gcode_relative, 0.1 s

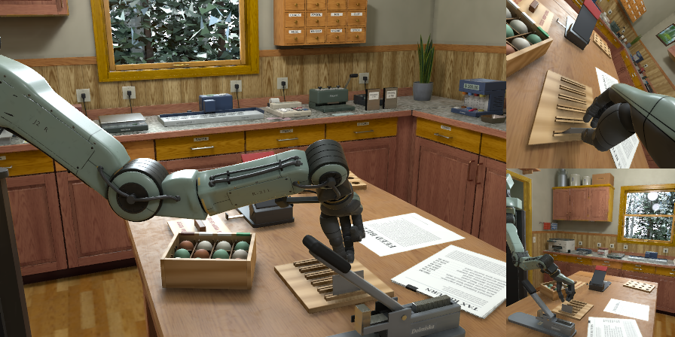R 599 471 101, 21 4 -98, -39 92 -5, 14, tips 19 40 149, 31 73 150, 8 73 150, -13 49 80. Base. Camera 1026 -402 574, -58 77 -27, 80 60 -2

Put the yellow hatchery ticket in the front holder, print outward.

G91 G1 X-0.2 Y0.3 Z-0.3 A0.0 B0.5 C-5.5 S13.9
